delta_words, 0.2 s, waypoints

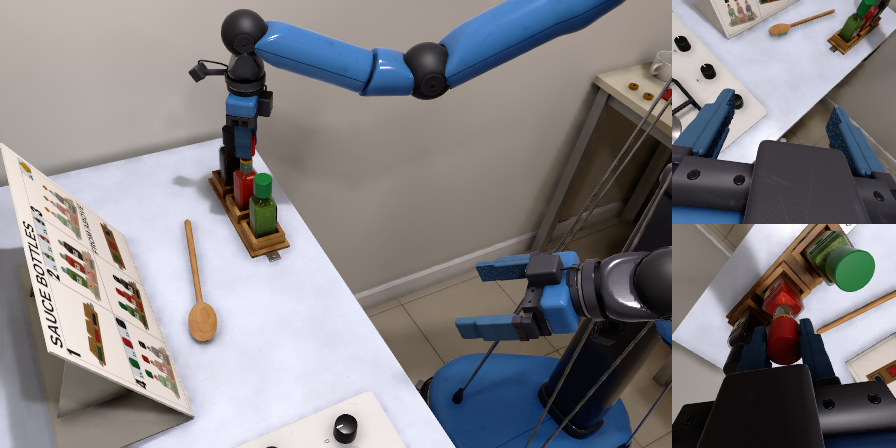R -108 710 942, 0 100 0, -11 0 -99, 32. L 234 604 512, -75 57 33, 40 0 92, 94. Base. Camera 876, 6 69 72, 100 -8 0

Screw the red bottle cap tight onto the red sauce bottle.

R down 18 tipaway 0 close 31 L right 0 B500500500
